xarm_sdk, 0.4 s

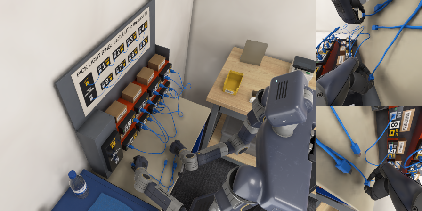R 418 -90 33, -1 -70 -71, 100 -2 0, 3, tips 15 34 123, 16 60 124, 6 45 63, -10 42 56, -22 42 51. L 589 132 43, 70 -4 -71, 5 100 0, 2, tips 15 -35 123, 16 -60 124, 7 -44 64, -10 -41 57, -22 -41 52. Base. Camera 194 637 1280, 30 -58 -76, -89 -46 1
right.set_servo_cartesian([418.3, -89.9, 33.2, 179.9, 44.5, 88.7])
right.set_gripper_position(24)
right.move_thumb(15.0, 34.4, 122.8)
right.move_index(15.8, 59.6, 123.8)
right.move_middle(6.5, 44.8, 63.0)
right.move_ring(-10.1, 42.3, 56.2)
right.move_little(-21.8, 42.0, 50.9)
left.set_servo_cartesian([589.3, 131.8, 43.1, -179.9, 44.9, 177.1])
left.set_gripper_position(18)
left.move_thumb(14.6, -34.8, 123.1)
left.move_index(15.7, -59.8, 124.0)
left.move_middle(6.6, -43.9, 64.2)
left.move_ring(-9.9, -41.3, 57.3)
left.move_little(-21.6, -41.0, 51.9)
base.move(0.0, 0.0, 0.0)

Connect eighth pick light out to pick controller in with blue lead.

right.set_servo_cartesian([434.2, -116.0, 84.0, 179.9, 44.8, 95.0])
right.set_gripper_position(0)
right.move_thumb(16.0, 45.7, 119.2)
right.move_index(17.8, 48.4, 120.2)
right.move_middle(6.5, 45.1, 62.1)
right.move_ring(-10.7, 42.6, 55.6)
right.move_little(-21.4, 41.9, 51.1)
left.set_servo_cartesian([584.5, 146.3, 88.2, -180.0, 44.9, 177.6])
left.set_gripper_position(0)
left.move_thumb(16.8, -46.1, 119.1)
left.move_index(17.8, -47.6, 120.0)
left.move_middle(6.5, -44.9, 62.4)
left.move_ring(-9.9, -41.8, 56.5)
left.move_little(-21.3, -41.4, 51.2)
base.move(-0.1, 0.0, 0.0)
